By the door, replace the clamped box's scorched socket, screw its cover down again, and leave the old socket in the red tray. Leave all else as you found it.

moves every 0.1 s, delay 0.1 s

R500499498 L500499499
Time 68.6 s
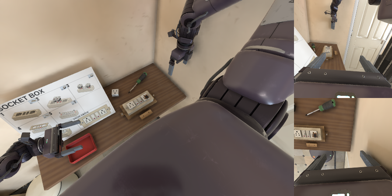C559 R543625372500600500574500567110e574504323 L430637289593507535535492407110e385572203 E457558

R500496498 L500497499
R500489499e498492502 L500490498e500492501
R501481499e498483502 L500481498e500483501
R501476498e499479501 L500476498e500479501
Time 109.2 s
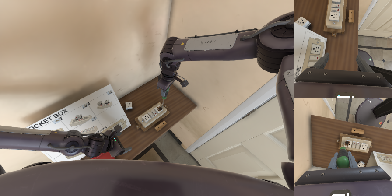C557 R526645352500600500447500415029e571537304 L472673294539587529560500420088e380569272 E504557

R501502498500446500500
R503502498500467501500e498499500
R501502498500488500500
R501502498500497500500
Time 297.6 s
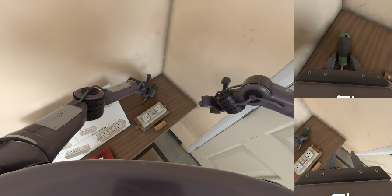C557 R576639331509588547598499482050e627559253 L508691387528584547586500449050e453589302 E504557

hold
L498495498
L498489498
L499482498
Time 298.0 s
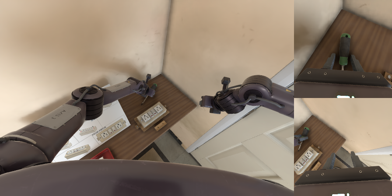C557 R576639331509588547598499482050e627559253 L507690387528584547586500449050e452589302 E504557

L499475498
L500467499
L501461501
L502457504500500500500
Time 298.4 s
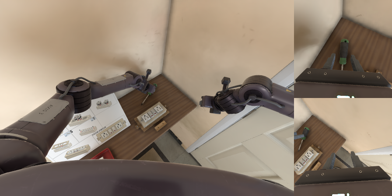C557 R576638331509588547598499482050e628559253 L508678387528584547586500449050e443584306 E504557

L502455507
L502458507
L503463507
L502473505
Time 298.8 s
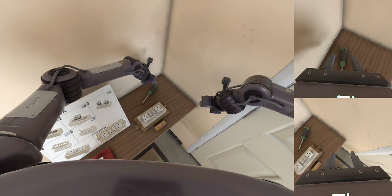C557 R576639331509588547598499482050e628559253 L509660390528584547586500449050e437575309 E504557

L500481503
L499491501
L499497499
hold
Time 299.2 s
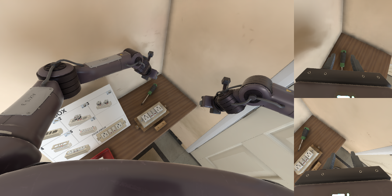C557 R576639331509588547598499482050e628559253 L510653392528584547586500449050e437571311 E504557

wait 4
L498500499
hold
hold
hold
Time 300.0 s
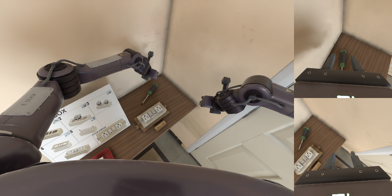C557 R576639331509588547598499482050e628559253 L510653392528584547586500449050e437571311 E504557

hold
hold
hold
hold
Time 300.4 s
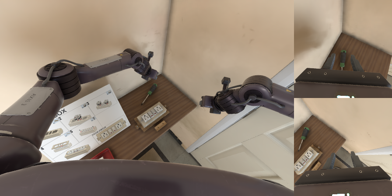C557 R576639331509588547598499482050e628559253 L510653392528584547586500449050e437571311 E504557

hold
hold
hold
hold
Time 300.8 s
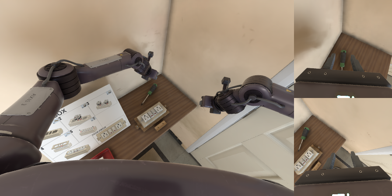C557 R576639331509588547598499482050e628559253 L510653392528584547586500449050e437571311 E504557

done
